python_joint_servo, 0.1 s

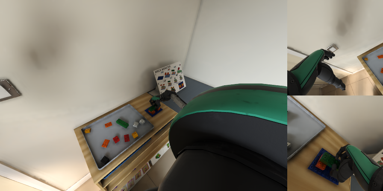R joints 2 42 17 68 59 -50 -32, 441 -576 40, 3 0 -100, 100 -5 3, 8, tips 18 31 106, 18 63 108, 6 45 63, -10 43 56, -22 42 51. L joints 87 22 -46 98 51 -115 51, 495 71 521, 1 1 -100, -100 0 -1, 96, tips 15 12 123, 21 -106 124, 4 -106 125, -13 -107 122, -28 -104 102. Torso joints 372. Base. Head -45 37. Camera 72 -63 644, 55 -57 -61, -71 -70 2
right.servo_j([0.035, 0.731, 0.292, 1.185, 1.037, -0.875, -0.556])
right.gripper.move(0.008)
right.move_thumb(0.018, 0.031, 0.106)
right.move_index(0.018, 0.063, 0.108)
right.move_middle(0.006, 0.045, 0.063)
right.move_ring(-0.010, 0.043, 0.056)
right.move_little(-0.022, 0.042, 0.051)
left.servo_j([1.516, 0.388, -0.811, 1.710, 0.895, -2.002, 0.898])
left.gripper.move(0.096)
left.move_thumb(0.015, 0.012, 0.123)
left.move_index(0.021, -0.106, 0.124)
left.move_middle(0.004, -0.106, 0.125)
left.move_ring(-0.013, -0.107, 0.122)
left.move_little(-0.028, -0.104, 0.102)
torso.move(0.372)
base.move(0.000, 0.000, 0.000)
head.move(-0.789, 0.642)

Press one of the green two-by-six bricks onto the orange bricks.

right.servo_j([0.036, 0.728, 0.289, 1.177, 1.037, -0.870, -0.562])
right.gripper.move(0.000)
right.move_thumb(0.018, 0.039, 0.103)
right.move_index(0.020, 0.054, 0.103)
right.move_middle(0.006, 0.045, 0.064)
right.move_ring(-0.010, 0.043, 0.057)
right.move_little(-0.022, 0.042, 0.052)
left.servo_j([1.517, 0.386, -0.812, 1.708, 0.894, -2.001, 0.898])
